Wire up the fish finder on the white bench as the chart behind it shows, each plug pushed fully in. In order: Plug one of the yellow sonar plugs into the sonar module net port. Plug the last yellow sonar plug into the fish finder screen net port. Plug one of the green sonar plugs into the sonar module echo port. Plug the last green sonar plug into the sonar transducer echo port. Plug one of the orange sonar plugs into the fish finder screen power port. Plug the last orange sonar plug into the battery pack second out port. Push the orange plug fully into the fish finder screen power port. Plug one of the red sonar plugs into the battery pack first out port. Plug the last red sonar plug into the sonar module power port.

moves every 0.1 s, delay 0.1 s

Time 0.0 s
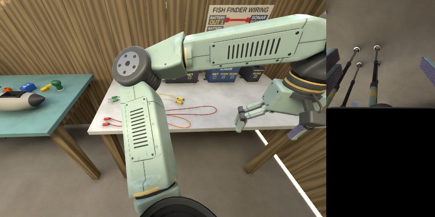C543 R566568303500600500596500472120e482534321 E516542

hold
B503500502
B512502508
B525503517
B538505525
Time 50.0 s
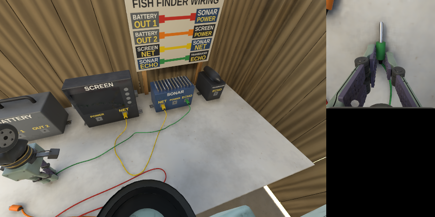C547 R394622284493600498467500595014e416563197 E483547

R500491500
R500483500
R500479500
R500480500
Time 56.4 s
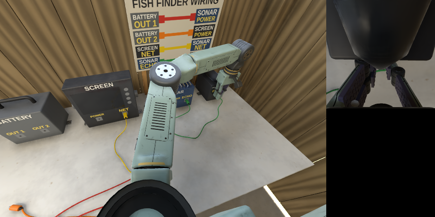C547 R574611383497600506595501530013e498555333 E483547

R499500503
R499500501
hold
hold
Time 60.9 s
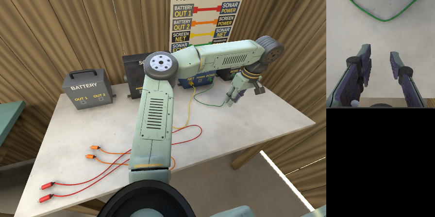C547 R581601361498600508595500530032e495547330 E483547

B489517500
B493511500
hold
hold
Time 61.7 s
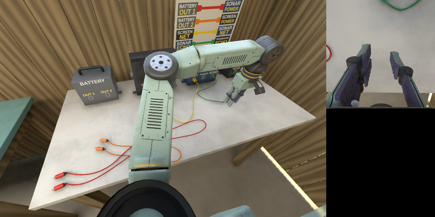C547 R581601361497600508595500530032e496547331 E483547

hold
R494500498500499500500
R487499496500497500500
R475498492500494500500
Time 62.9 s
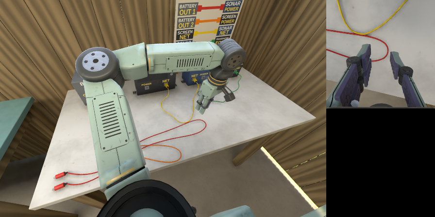C547 R537599347494599509580499560032e453540319 E483547

R442499480499487501500e450516475
R442500481499487501500e451512469
R442500481500487501500
R443501480500488501500
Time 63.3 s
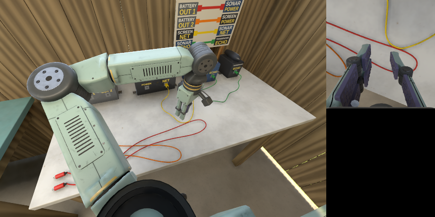C547 R513599339492599509568499573032e432545306 E483547

R442503480500487502500e459498451
R441503480499487502500e462497446
R443503481499487501500e467502446
R442504481499487501500
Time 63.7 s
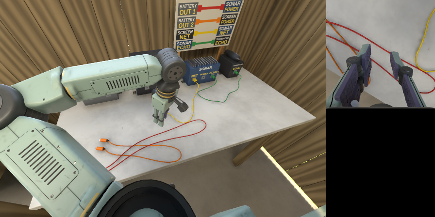C547 R489600331490599507554499584032e416546285 E483547

R443505481500488501500
R443506481500488501500
R443505481500487501500
R444506481500487502500e488510442
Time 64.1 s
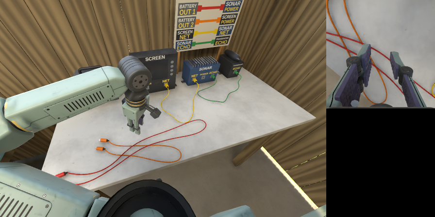C547 R466602323488599506538499593032e406552260 E483547

R443507481500487502500e494503440
R444508481500488501500
R445508481500488501500
R452509484499489501500
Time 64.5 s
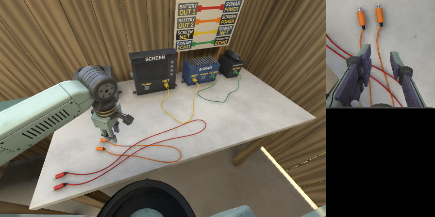C547 R443605315486599504521499598032e404556236 E483547

R463509488499491502500
R474509492500493502500
R486507496500496501500
R494504498
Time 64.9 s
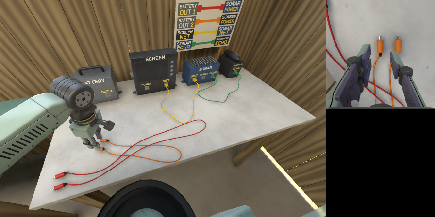C547 R431608311485599502511500599032e405558228 E483547

hold
R500500500
hold
hold
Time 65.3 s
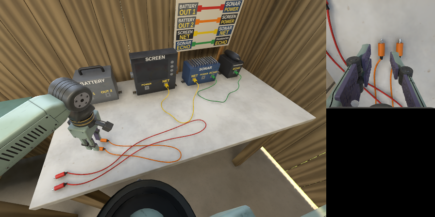C547 R431609311485599501511500599032e405559227 E483547

hold
hold
R501500501
hold
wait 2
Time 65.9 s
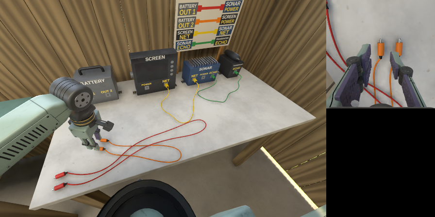C547 R431609311485599501511500599032e405558228 E483547

R501504500
R503509500
R506517500500499500500
R507523500
R506523500
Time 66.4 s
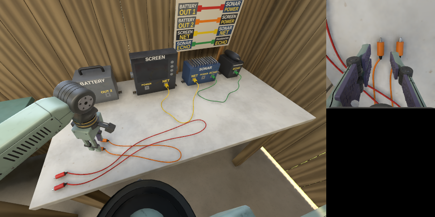C547 R432614311485599501510500600032e404561229 E483547

R504520499
R502513500
R500507500
R500503500
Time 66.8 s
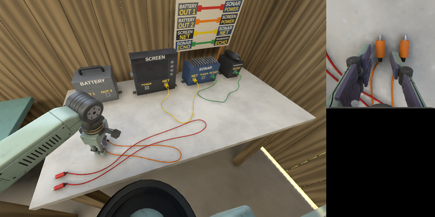C547 R434621311484599501510500600032e404563229 E483547

hold
R500500500500500500468
hold
hold
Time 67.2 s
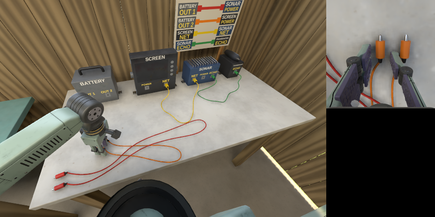C547 R434622311485599501510500600030e403564229 E483547

hold
hold
hold
hold
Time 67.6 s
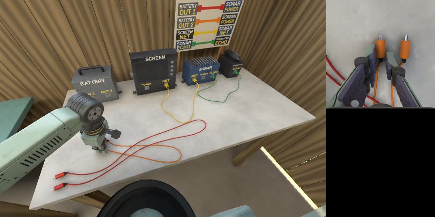C547 R434622311484599501510500600014e403564229 E483547

hold
R500499500
R500492500
R500484500
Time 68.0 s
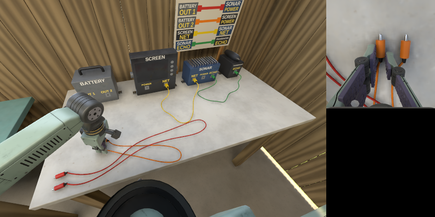C547 R434621311485599501510500600014e404563229 E483547

R500479500
R500480500
R500488500
R500495500
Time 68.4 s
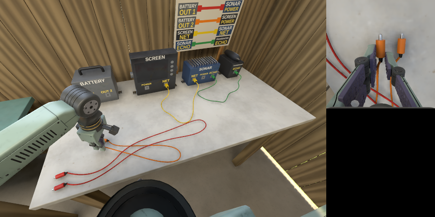C547 R434613311484599501510500600014e404559229 E483547

hold
hold
R501496502500501500500
R504491506500503500500
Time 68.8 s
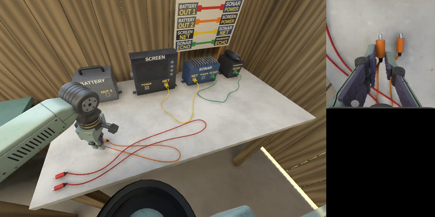C547 R434612311484599501510500599013e404559229 E483547

R511486515500507500500
R518484525500512501500
R526485538501518501500
R533487547501522500500
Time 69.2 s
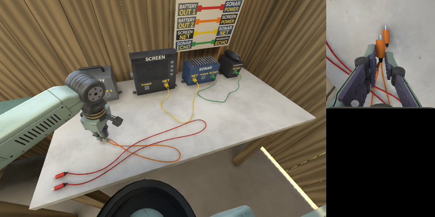C547 R441606321484599504526500597013e404555242 E483547

R536491552501524500500
R537494553501525501500
R537497552501525501500
R538499553501526501500
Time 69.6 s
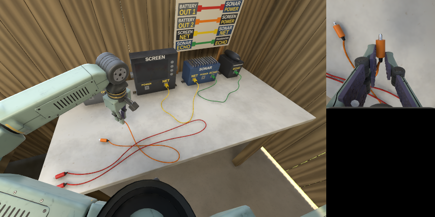C547 R456603343486599509558501582014e407553268 E483547

R536502552502525500500
R536505552502525500500
R536508553502525500500
R533511551502524500500
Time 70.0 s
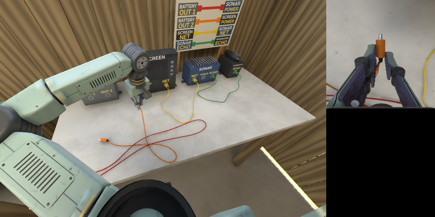C547 R469604361489598514580501560014e413554285 E483547

R526513547502522500500
R517514540502518500500
R508513529502512500500
R501510518502507500500
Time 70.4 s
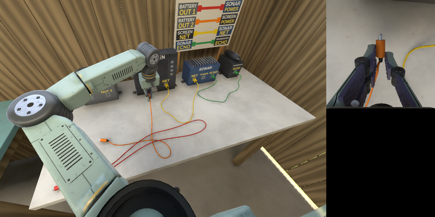C547 R480610381494598518594500533014e424558302 E483547

R498505508
hold
hold
hold
R498501506500501500500
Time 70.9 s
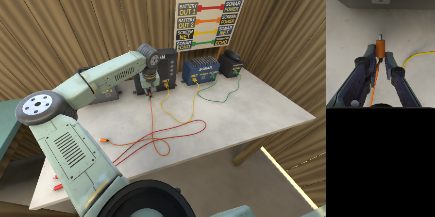C547 R479611383494598519595500530014e424559303 E483547

R495501512
R493500520500502500500
R492499523
R493500521
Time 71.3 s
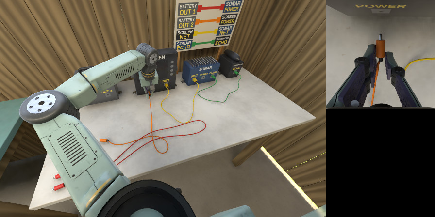C547 R477611389495598519596500528014e427560306 E483547

R494500517
R495500514
R496500512
R496500511
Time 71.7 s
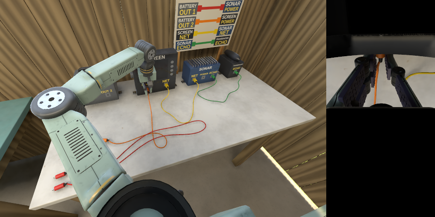C547 R475612395495598518596500528014e429560309 E483547

R497500510
hold
R498500504502501501500
R499500502
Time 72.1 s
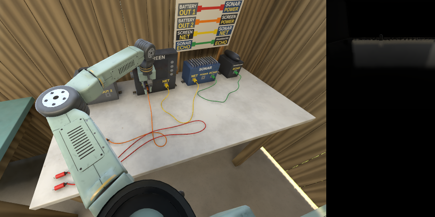C547 R475612396495598517596500528013e430560310 E483547

R500500500
R500500500502500500500
hold
hold
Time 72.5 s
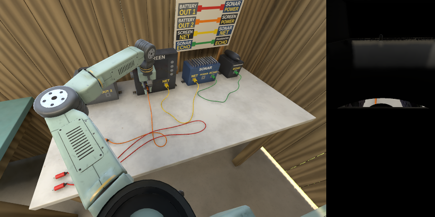C547 R475612396494598519596500528013e429560309 E483547

R500499500500500500518
hold
hold
hold
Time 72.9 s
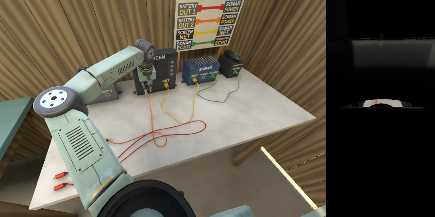C547 R475612396495598519596500528013e429560309 E483547

hold
hold
hold
R500501500
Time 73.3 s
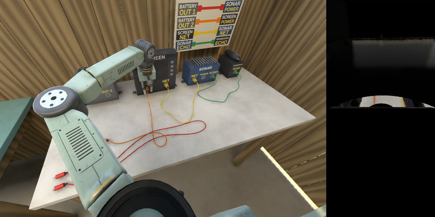C547 R475611396495598519596500528032e429560309 E483547

hold
hold
R500498499
R501494497
R500488493500499500500
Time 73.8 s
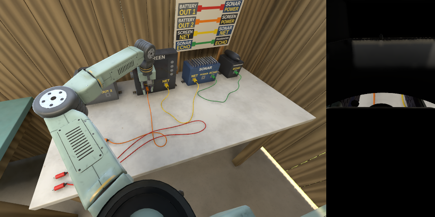C547 R475611396495598519596500528032e429560309 E483547

R500481488500498500500
R495478480500494500500e491491488
R488478470499488500500
R479484460498482499500
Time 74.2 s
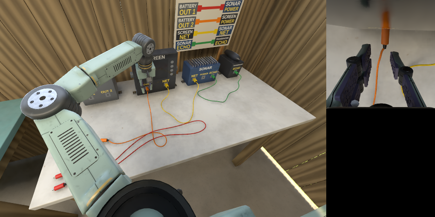C547 R473602387493598518593500536032e425556303 E483547

R472489453497478499500
R468494449497475498500
R466497447497473498500
R466500446497473498500
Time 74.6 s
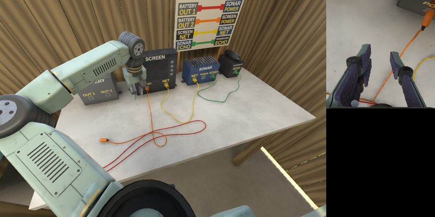C547 R462599370490599514579499561032e417553292 E483547

R467502448497474498500
R466505448497473497500
R466507447497472497500
R467509447497473497500
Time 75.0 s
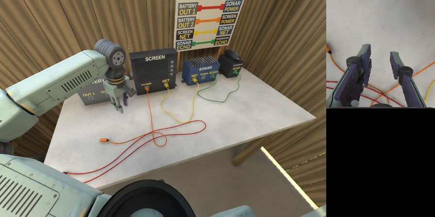C547 R447601345490599506546499589032e406553265 E483547

R468511449498474498500
R470513453498475498500
R474515459499477497500
R482514471499483498500
